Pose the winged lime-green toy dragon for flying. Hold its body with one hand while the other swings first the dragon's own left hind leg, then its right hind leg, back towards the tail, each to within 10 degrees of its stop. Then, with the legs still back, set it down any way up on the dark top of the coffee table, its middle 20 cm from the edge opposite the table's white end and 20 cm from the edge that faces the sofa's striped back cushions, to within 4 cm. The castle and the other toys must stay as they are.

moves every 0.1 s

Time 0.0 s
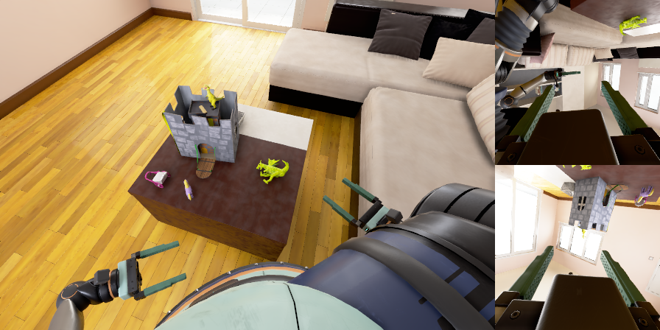C555 R567647330438513578423511437080e577608224 L456656280591518537461510591080e425619195

R500500500500500500463 L500500500500500500460
R499501503500499497500 L500497503501501501460
R496504507500497493500 L500493508503502502460
R494507511500495489500 L500489513505503502462
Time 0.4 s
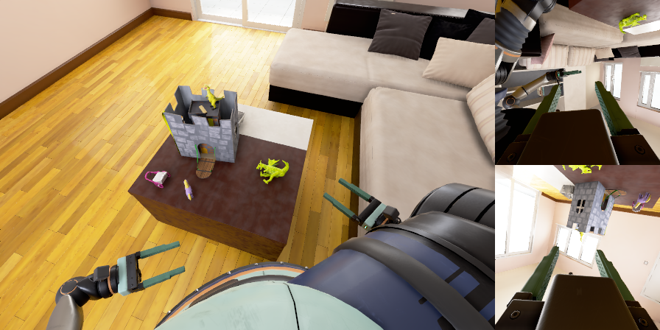C555 R567648331438516576425515436061e578608225 L456655281591518536462507592058e425619197

R493508515501493486500 L501486516506504503500
R492508517501492484500 L500484519507505504500
R491509518501492484500 L500483519507505504500
R491509517500493484500 L500484518507505504500
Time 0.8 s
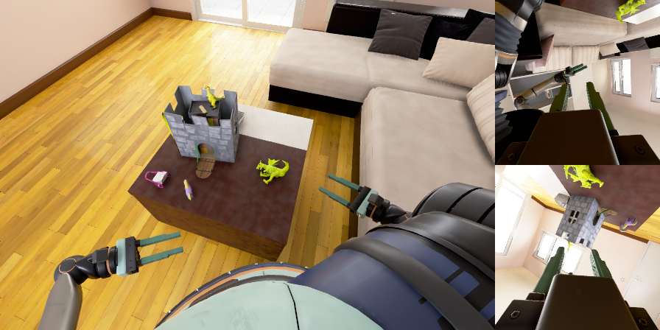C555 R563652339434531569440533427043e584609232 L456648290593520531469495595029e422619204

R492509517500493483500 L501484519507505504500
R492509517500492484500 L501484519507505503500
R492509518500492484500 L500484519507505503500
R493510517500493484500 L500484519508505504500
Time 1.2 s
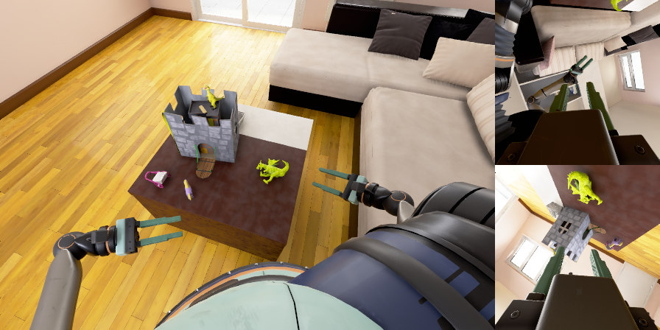C555 R559656346436547561459546422043e591608240 L456640298594522526477483596029e420618213

R493509517501493484500 L500484519508505504500
R493509517501492483500 L500483519507504504500
R493509517500492483500 L500484519507504504500
R493508518500493484500 L500484519507505504500
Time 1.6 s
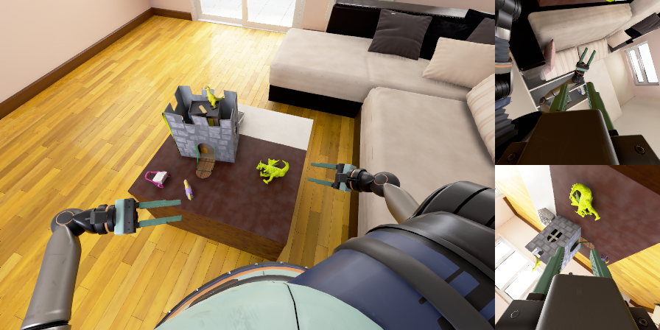C555 R556660353442560555478554419043e597606250 L456634305594524523484472595029e418616223

R493509517500493484500 L500484519507505503500
R493509517501492484500 L500484519507505503500
R493508517501492484500 L500484519507505504500
R493508517500493483500 L500483519507505504500
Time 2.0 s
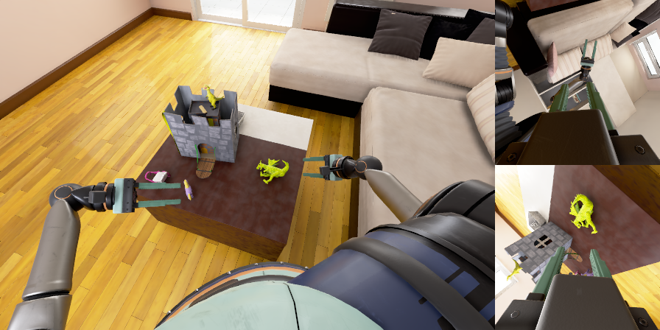C555 R553664361453573549504558418043e599605262 L456626315594528518495461592029e416612234

R494508517500493483500 L500484518507504504500
R494508518501492484500 L500484519508504504500
R493508518501492484500 L500484520508505504500
R493508517500492484500 L500484519507505504500
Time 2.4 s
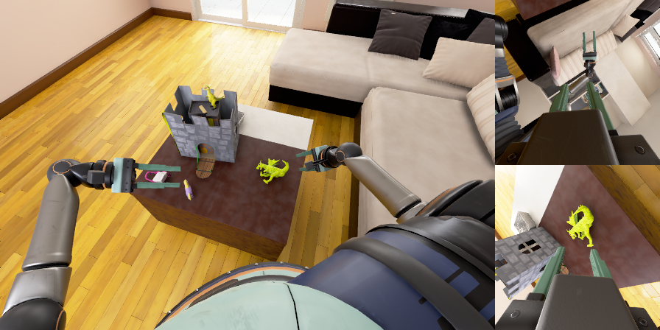C555 R551668368466582546525555421043e596606274 L456620322594531515503451587029e415606244

R493508517500493484500 L500484519507505504500
R493507517501493484500 L500484519507505504500
R493507517501492484500 L500484519507504504500
R494507517500492484500 L500485519507504504500
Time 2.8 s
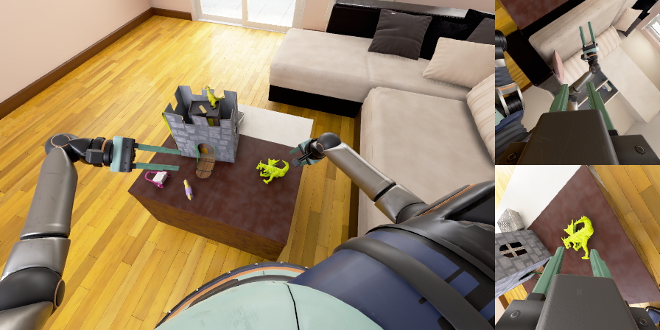C555 R548671375481588544547547425043e589607286 L456613331593535511512443581029e415598254

R493507517500492484500 L500485519507505504500
R493506516501493485500 L500485517507505503500
R495504513501495488500 L500488514505503502500
R497502508501496492500 L500493509503502502500
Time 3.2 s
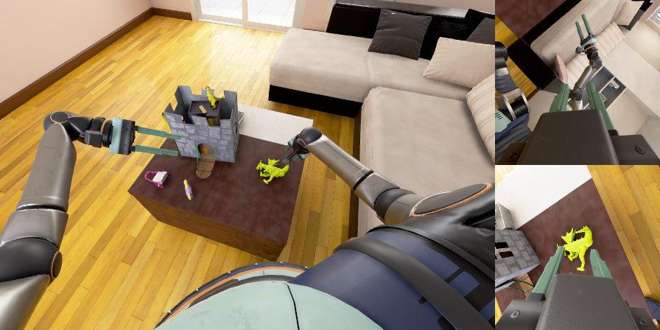C555 R546674383498590544564535432043e581608295 L456607338592538508520436574029e416589263

R499501503 L500497504
hold
hold
R500500500
R500502500 L500503500
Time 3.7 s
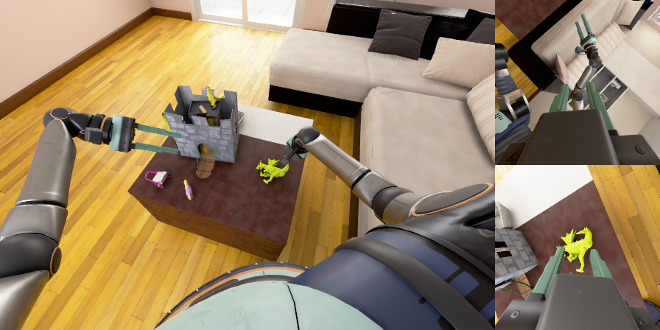C555 R546674383498590544565534433043e580607295 L456606339592539508521436574029e417587264

R500508500e501507502 L500509500e500510499
R500516500e501516502 L500516500e499518499
R500523500e500522501 L500522500e500523499
R499527500e497523500 L500526500e501523500
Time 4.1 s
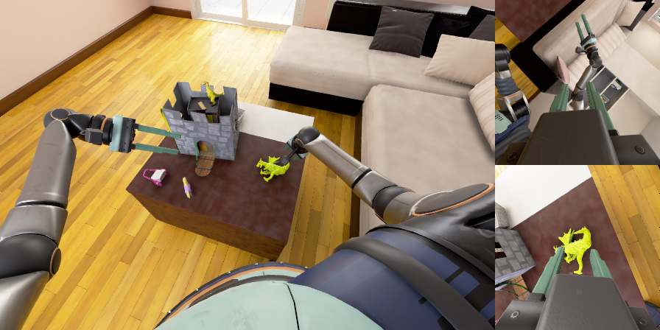C555 R546674383498590544565534432043e580607296 L456607339592539508521436574029e417587264

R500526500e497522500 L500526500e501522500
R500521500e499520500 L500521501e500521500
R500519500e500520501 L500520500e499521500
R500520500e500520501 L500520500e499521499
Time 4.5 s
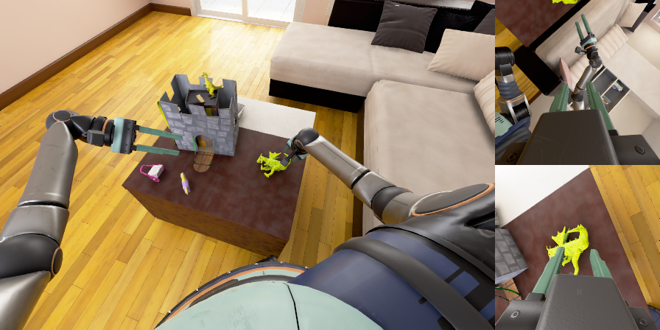C555 R546676383498590544565534432043e580609296 L456608339592539508521436574029e417589264

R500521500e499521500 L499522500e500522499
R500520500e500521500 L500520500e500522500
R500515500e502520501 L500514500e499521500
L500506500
